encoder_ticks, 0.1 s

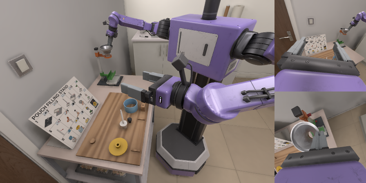R joints 110 130 89 110 34 107 4, 250 -706 355, 22 -36 -91, -87 -49 -2, 4. L joints 129 54 44 107 47 -41 67, 545 79 488, 27 -96 -7, -96 -26 -14, 94. Torso joints 833. Base. Camera 733 351 710, -45 -65 -62, -79 61 -6
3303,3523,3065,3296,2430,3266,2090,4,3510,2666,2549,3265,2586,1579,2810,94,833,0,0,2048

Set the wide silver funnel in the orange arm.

3313,3530,3048,3292,2430,3246,2094,0,3511,2667,2548,3265,2586,1579,2810,94,833,0,0,2048
